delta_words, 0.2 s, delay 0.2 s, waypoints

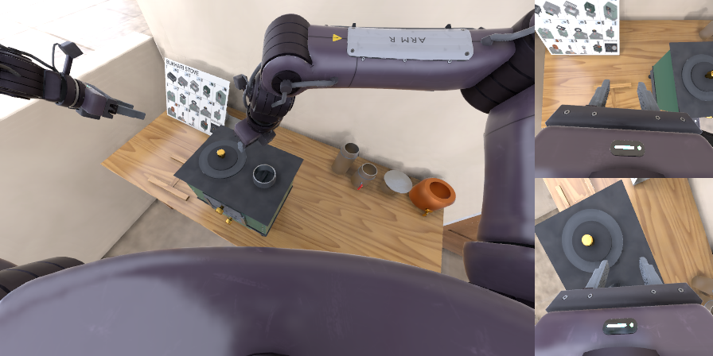R -47 391 346, -26 92 29, 74 0 67, 56. L -391 354 432, 37 79 49, 81 -1 -59, 50. Base. Camera 754, 0 87 50, 100 0 0

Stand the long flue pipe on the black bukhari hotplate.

R right 97 away 28 tipnear 1 cw 9 tipright 1 open 44 L left 1 tipaway 0 B500499500
